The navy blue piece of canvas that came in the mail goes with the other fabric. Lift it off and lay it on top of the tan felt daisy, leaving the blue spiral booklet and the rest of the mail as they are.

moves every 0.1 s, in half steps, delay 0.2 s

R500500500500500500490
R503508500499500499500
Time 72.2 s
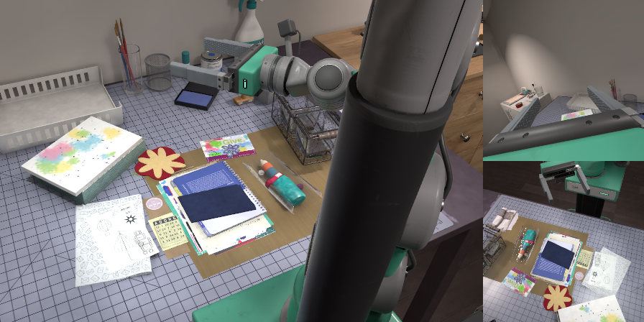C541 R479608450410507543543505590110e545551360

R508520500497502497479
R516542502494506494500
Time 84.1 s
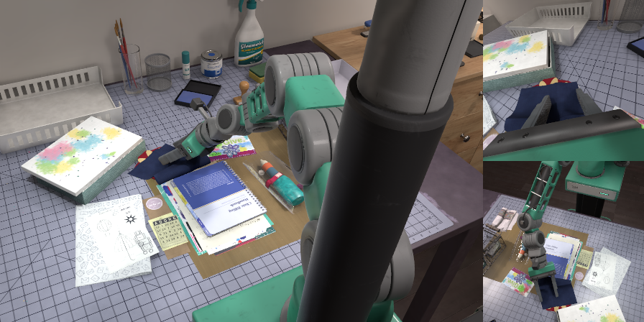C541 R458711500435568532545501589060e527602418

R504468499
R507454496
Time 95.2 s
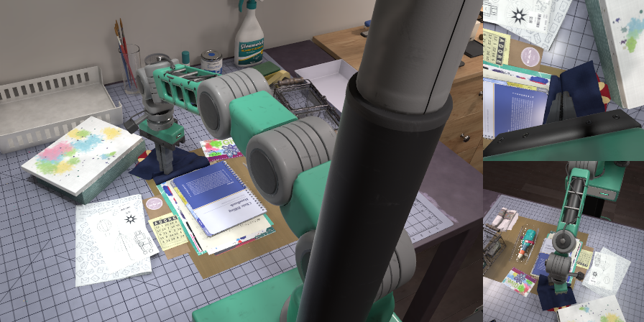C541 R458712483503600498418504558003e501608411

R491460505509498516500
R489462505512498519500
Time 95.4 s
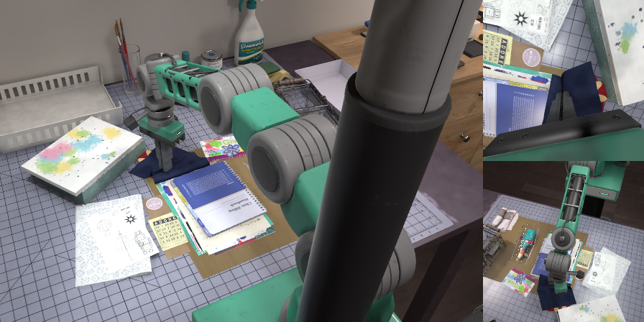C541 R458709484501600499418501558003e502604411

R489466505512498522500
R489468505512498522500
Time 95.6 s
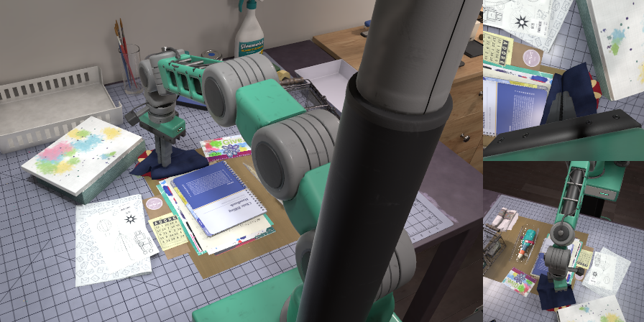C541 R457705484497600503418496557003e504599410

R489470505512498519500
R487472507514498520500
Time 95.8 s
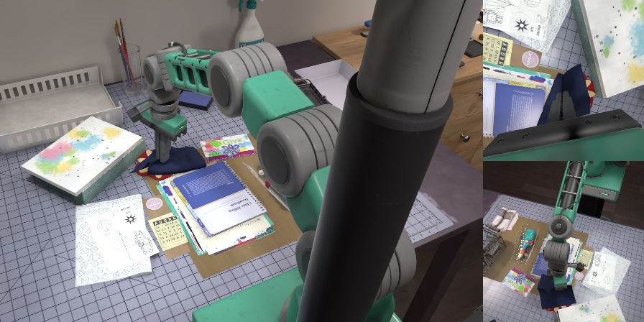C541 R456702485490599507418488556002e506594408

R484474507514498520500
R484474509512498522500
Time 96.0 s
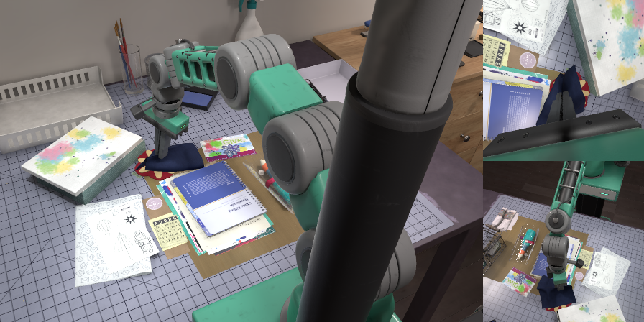C541 R455699485483598511419480555002e508589407

R484476509511498520500
R481478509514498520500
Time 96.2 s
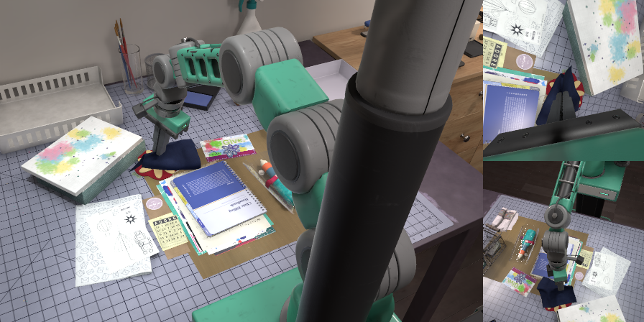C541 R454697486477596515420472553002e510586405

R478478512514498520500
R477480514514498520500
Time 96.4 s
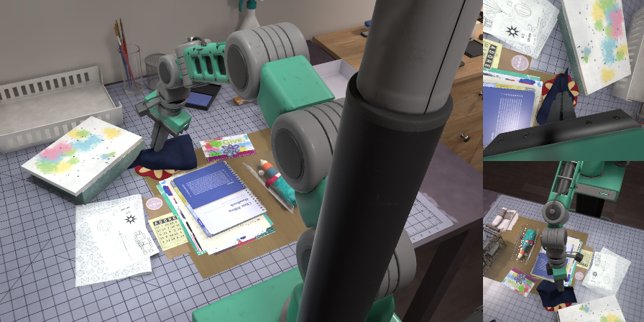C541 R453695487472594518421467552002e512584404

R476482515512498519500
R473486515511498517500
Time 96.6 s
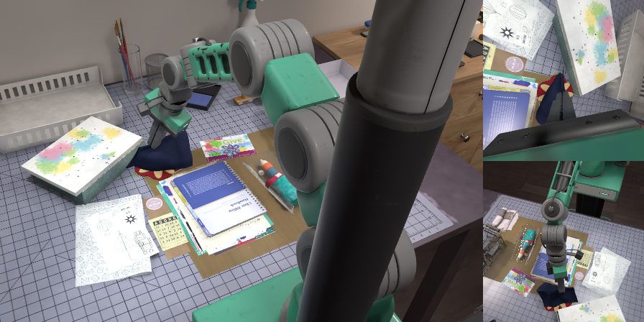C541 R451693487466592522423460550002e513582404

R473490512509500516500
R478494512508500512500
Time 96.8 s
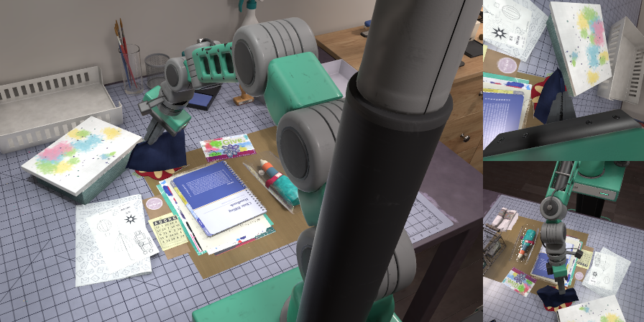C541 R448691489460588525426453548002e514582403

R486498508505500509500
R491498505
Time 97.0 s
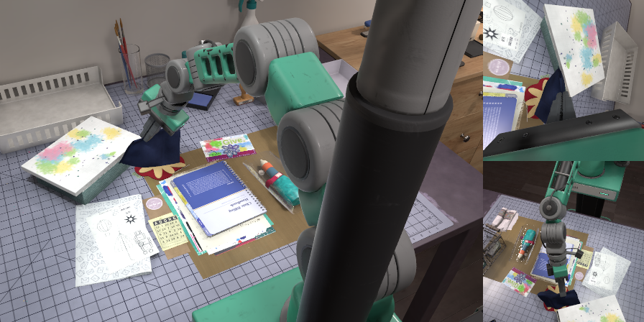C541 R445689490455584529429446545002e514582403

hold
hold
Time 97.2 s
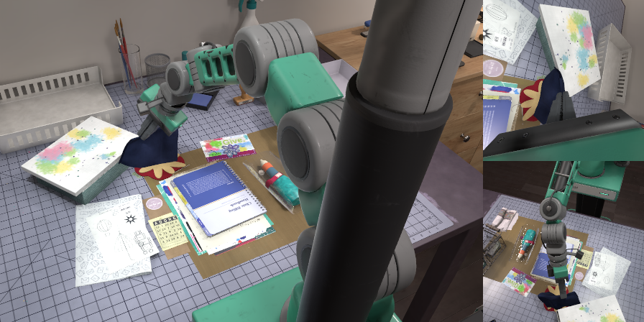C541 R444689491452582530430443544002e514582404

hold
R500500500
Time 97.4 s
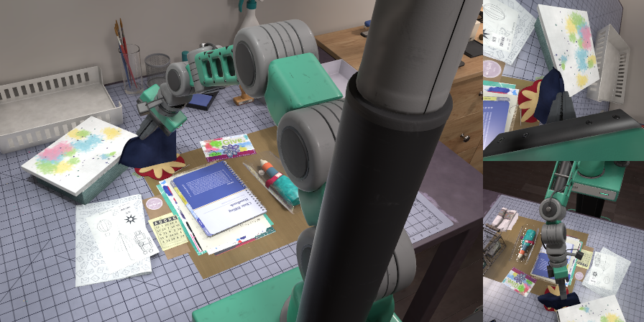C541 R443689492451582530431443544002e514583404

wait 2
R500496500504498502500
R500492500508496503500
R499486501513490505500
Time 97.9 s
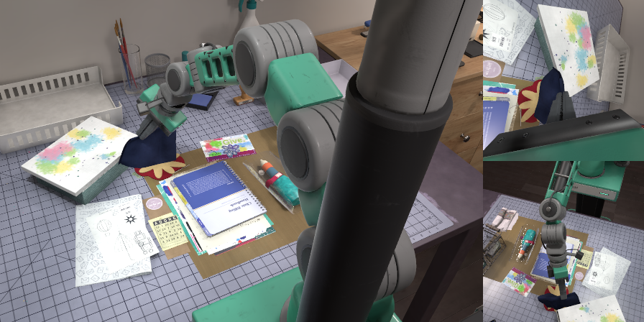C541 R443689492451582530431443544002e514583404

R496484501517488506500
R491480505521486508500
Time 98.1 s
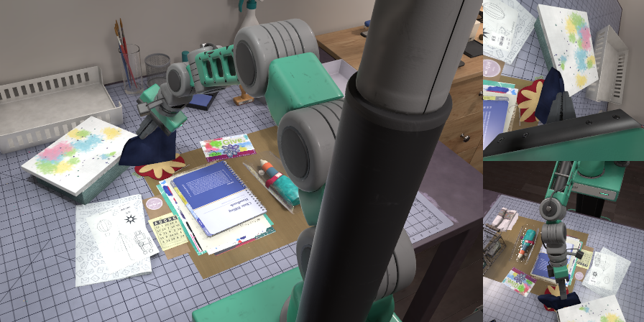C541 R443689492451581531431442543002e515582403

R490482504522486509500
R491486505518488508500
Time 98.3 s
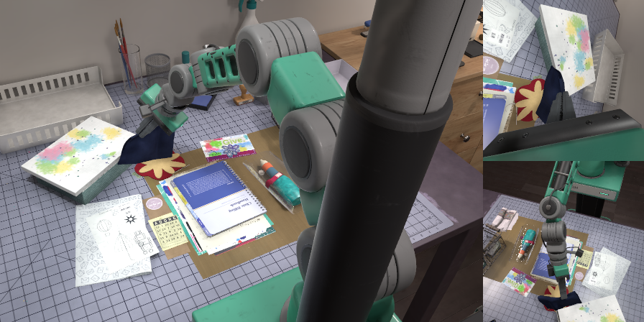C541 R443687492448578534430438536002e516581403

R494492506513492505500
hold
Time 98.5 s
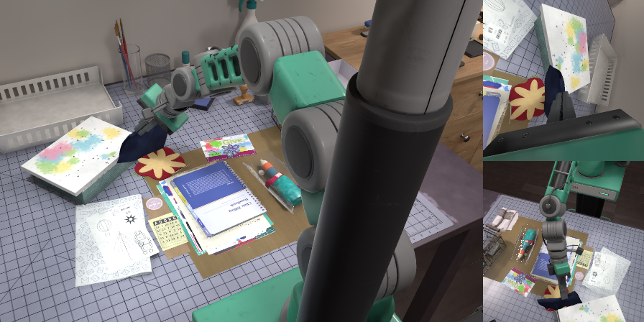C541 R442685492444574537431434528002e516580402

hold
hold
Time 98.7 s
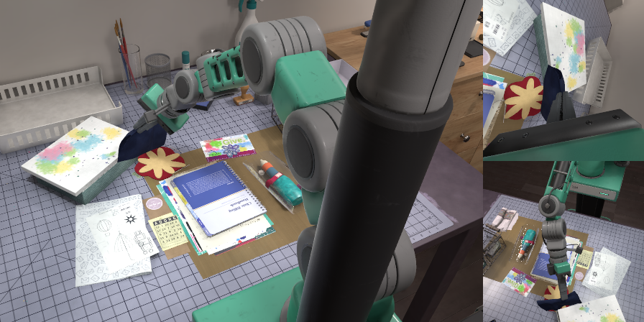C541 R441684493442572539431431523002e517581402

hold
R497504500504498499500
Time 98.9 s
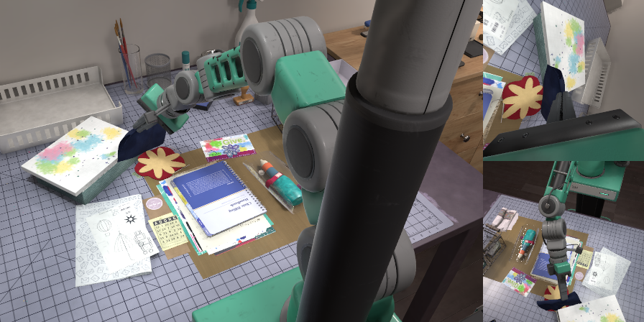C541 R441684493441571539431431522002e517581402

R496510501509496495500
R494520500511496495500
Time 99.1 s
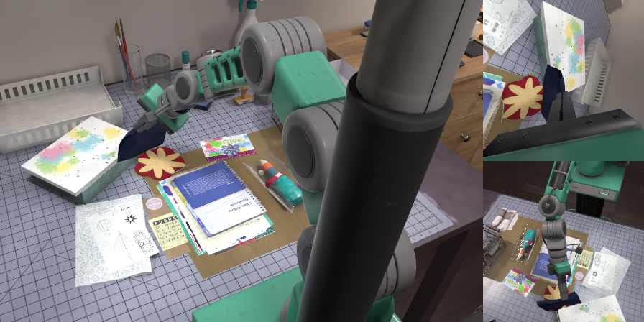C541 R441684493441571539431431522002e517581402

R496526501511496495500
R506534494510498496500
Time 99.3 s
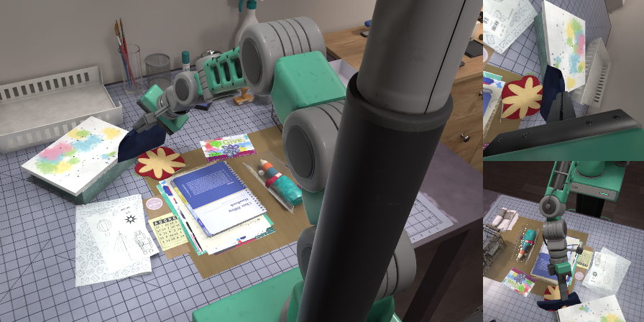C541 R441685493442571540430431519002e516581402

R516534491509498497500
R526534484503500500500
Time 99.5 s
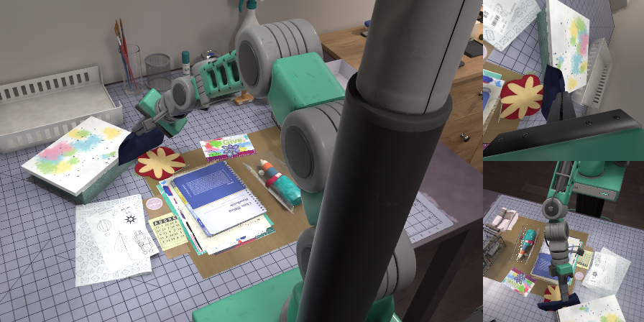C541 R440686493442571541429432517002e515582402

R530528482499502501500
R533528480494506503500
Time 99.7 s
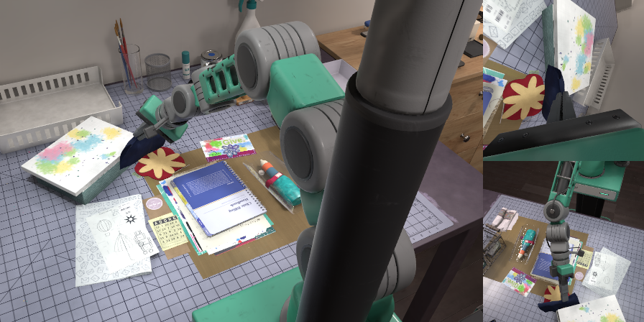C541 R441690493443570543428433514002e515583402

R533524480494508503500
R535526478493508504500
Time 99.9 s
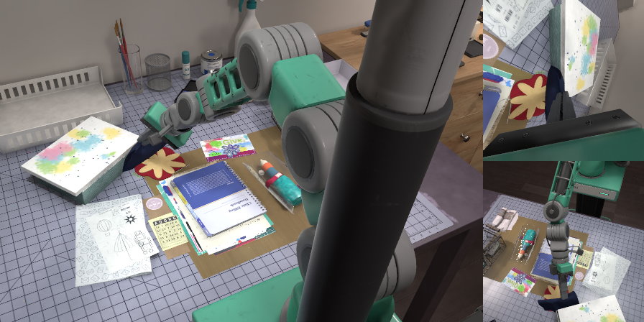C541 R443693491443570544428432514002e516583402

R532524481494508506500
R533528480494508506500
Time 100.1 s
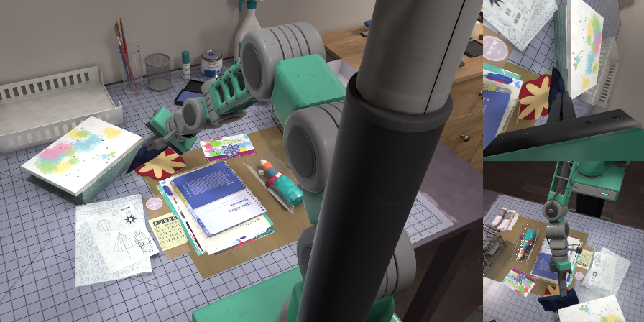C541 R447696488444570543429432517002e517583402

R532530481494508506500
R530530482493508504500
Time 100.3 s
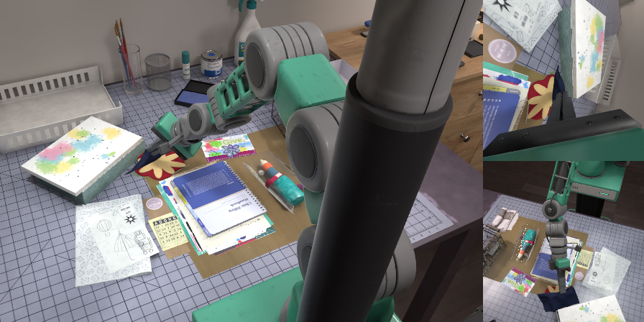C541 R450698487443570544430431521002e519583402

R527532485493510504500
R520532486493510504500
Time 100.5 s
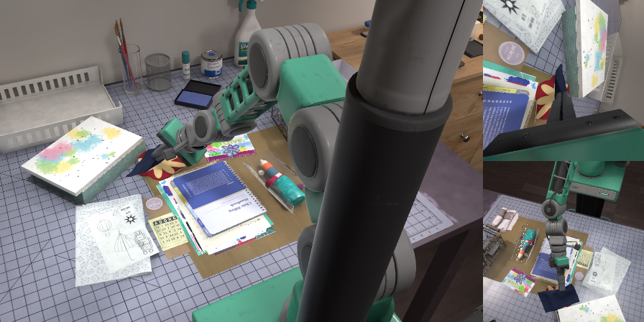C541 R453701485443570544432430524002e520583403

R514530489493510504500
R509524495494508506500
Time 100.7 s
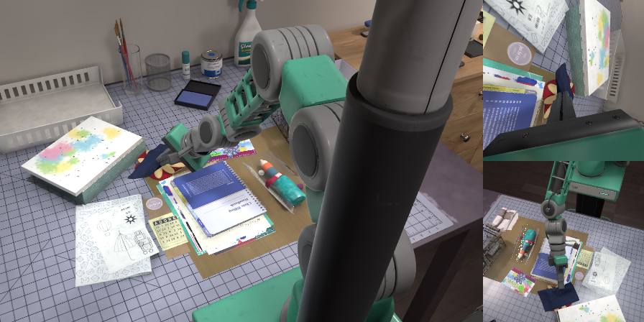C541 R456704483444570544434430527002e521584403

R506518497494508506500
R503510497496506504500
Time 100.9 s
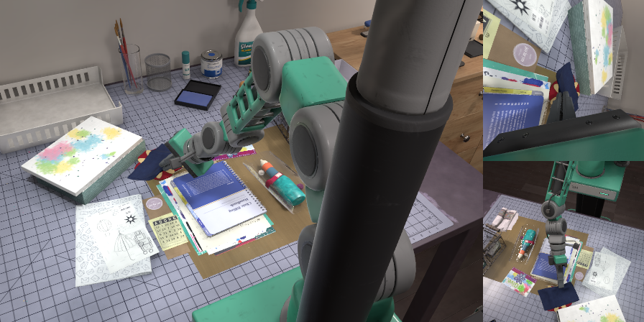C541 R457706482444570544435430530002e521585404

hold
hold
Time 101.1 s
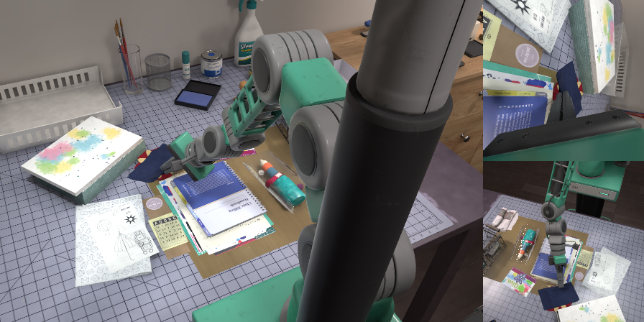C541 R458709482444570544438429534002e521586404

hold
R501500501500500500514
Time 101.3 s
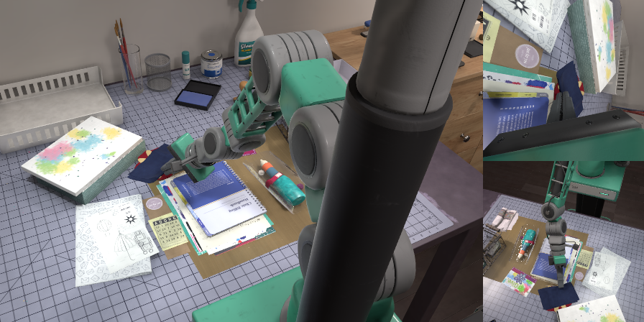C541 R458709482444570544439429536002e521586405

hold
hold
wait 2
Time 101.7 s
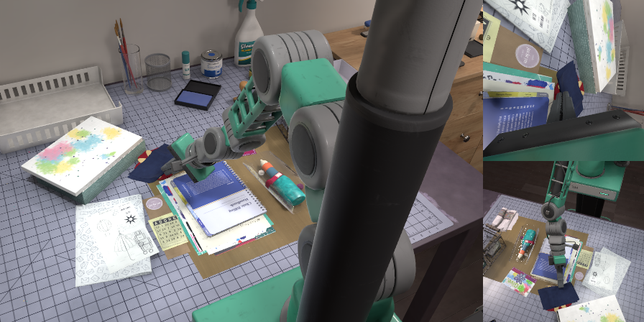C541 R458709482444570544439429536002e521586405

hold
R500498500
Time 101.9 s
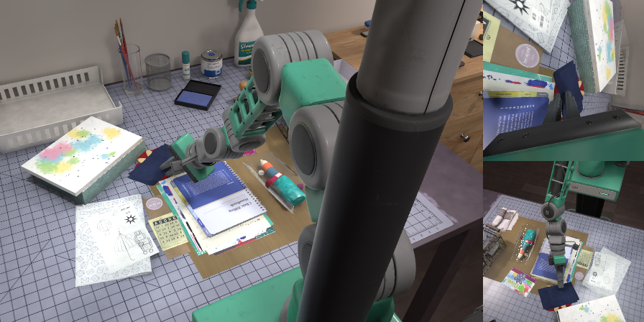C541 R459709482444570544439429536016e521586405

R503494497
R507488493
R517478486
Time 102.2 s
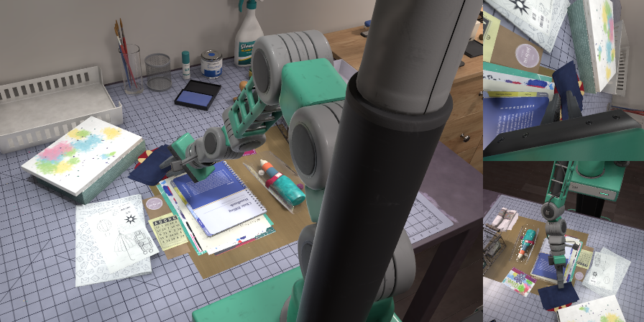C541 R459709482444570544439429536016e521586405

R526466481500500500511
R536452477
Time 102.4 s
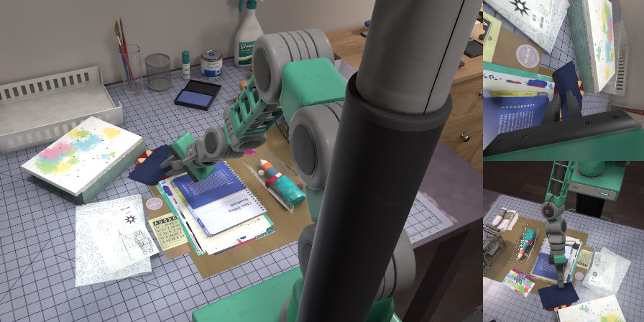C541 R459708481444570544439429536016e521585404

R540440476500500500521
R542432477
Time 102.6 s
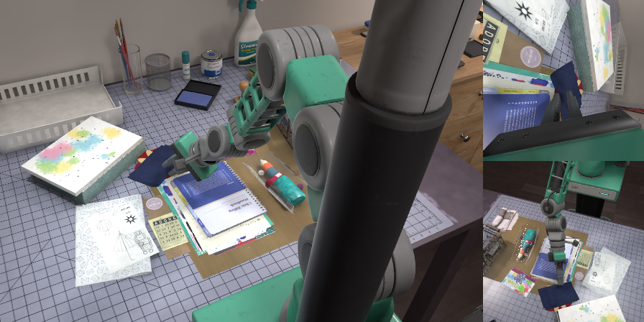C541 R461706480444570544439429536016e523582402

R537428478499498499530
R530436482
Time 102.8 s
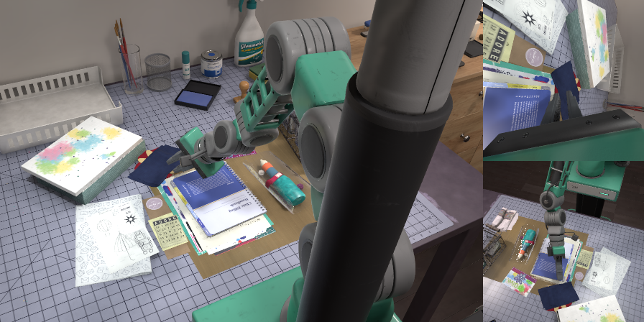C541 R465700477444570544439429536016e526577399

R520446489500500500518
R513462493
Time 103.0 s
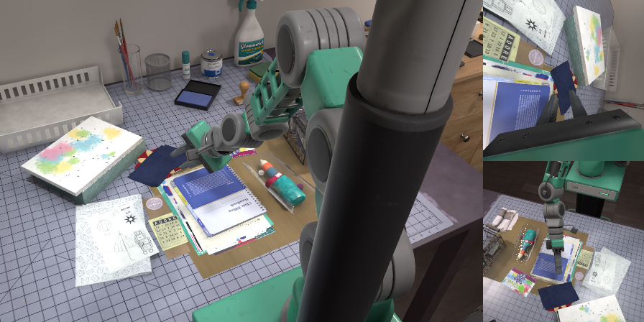C541 R468695475444570545439429536028e529572395

R507474496
R504486499
